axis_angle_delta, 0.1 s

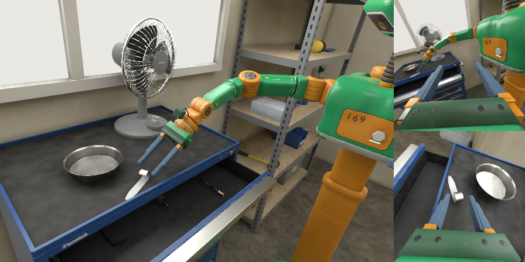R 587 -394 144, 79 -6 -61, 6 -98 18, 46. L 319 99 306, -31 -95 -7, -94 32 -10, 80. Camera 929 51 538, -69 -58 -44, -68 73 10

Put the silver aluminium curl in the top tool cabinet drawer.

right position: 1.1 0.0 -0.8; rotation: 0.24 -0.43 -0.87 0.6
left position: 0.0 0.0 0.0; rotation: -0.65 -0.60 -0.47 0.1
